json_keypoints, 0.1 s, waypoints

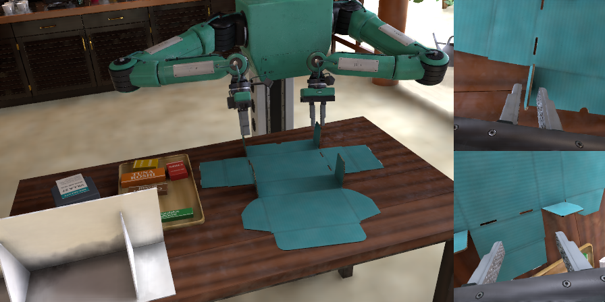R 464 -267 139, 42 -3 -91, 90 -11 42, 72. L 376 15 83, 36 -10 -93, -12 -99 7, 22. Base. Camera 1675 -545 749, -86 15 -48, 21 98 -7
{"right": {"points": [412.8, -263.3, 247.4, 422.1, -262.5, 119.1, 505.0, -272.3, 158.2]}, "left": {"points": [332.8, 27.4, 194.1, 373.0, -6.0, 84.0, 378.1, 35.7, 81.3]}, "base": [0.0, 0.0, 0.000]}

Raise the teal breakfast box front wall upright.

{"right": {"points": [413.0, -263.0, 247.4, 421.9, -262.2, 119.2, 504.8, -272.8, 158.0]}, "left": {"points": [321.6, 26.4, 163.1, 371.8, -6.9, 57.2, 376.8, 34.7, 54.8]}, "base": [0.1, 0.5, 0.000]}
